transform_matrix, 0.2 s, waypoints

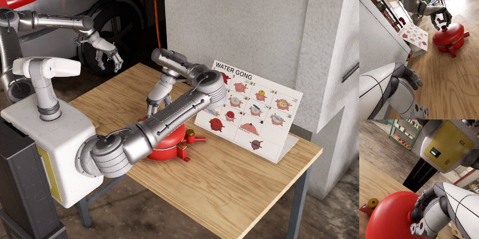R 512 -17 153, 1 1 -100, -100 7 0, 39, tips 14 23 134, 26 78 136, 7 78 135, -11 43 71. L 608 402 177, 0 0 -100, -49 87 0, 49, tips 13 -18 134, 25 -84 135, 7 -83 135, -11 -43 71. Base. Camera -486 -1057 1273, 57 54 -62, 66 -75 -3
right matrix: -0.073 -0.997 0.005 0.512 -0.997 0.073 0.009 -0.017 -0.010 -0.005 -1.000 0.153; gripper: 0.039; thumb: 0.014 0.023 0.134; index: 0.026 0.078 0.136; middle: 0.007 0.078 0.135; ring: -0.011 0.043 0.071
left matrix: -0.873 -0.488 0.000 0.608 -0.488 0.873 0.001 0.402 0.000 0.001 -1.000 0.177; gripper: 0.049; thumb: 0.013 -0.018 0.134; index: 0.025 -0.084 0.135; middle: 0.007 -0.083 0.135; ring: -0.011 -0.043 0.071
base: 0.000 0.000 0.000

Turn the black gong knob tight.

right matrix: 0.623 -0.782 0.002 0.508 -0.782 -0.623 -0.002 -0.015 0.002 0.000 -1.000 0.153; gripper: 0.040; index: 0.026 0.077 0.135
left matrix: -0.868 -0.497 0.004 0.608 -0.497 0.868 -0.001 0.401 -0.003 -0.003 -1.000 0.177; gripper: 0.050; thumb: 0.014 -0.018 0.134; index: 0.025 -0.085 0.135; middle: 0.007 -0.084 0.135; ring: -0.011 -0.044 0.070
base: 0.001 0.000 0.000
